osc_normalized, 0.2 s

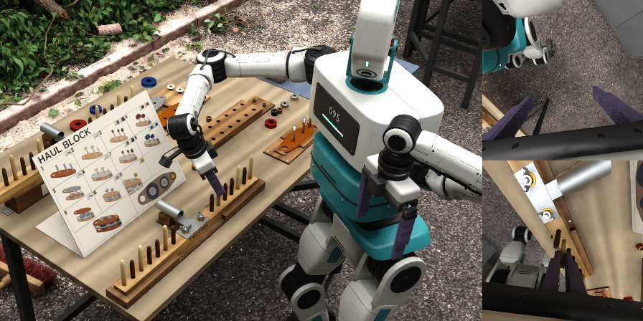R 368 -182 100, -41 1 -91, -4 -100 0, 11. L 204 312 322, 0 0 -100, 0 100 0, 128. Base. Camera 943 1140 1319, -34 -71 -61, -91 40 5

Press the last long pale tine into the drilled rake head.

[0.000, 0.000, 0.000, 0.000, 0.000, 0.000, 0.60, 0.000, 0.000, 0.000, 0.000, 0.000, 0.000, -1.00, 0.000, 0.000, 0.000]
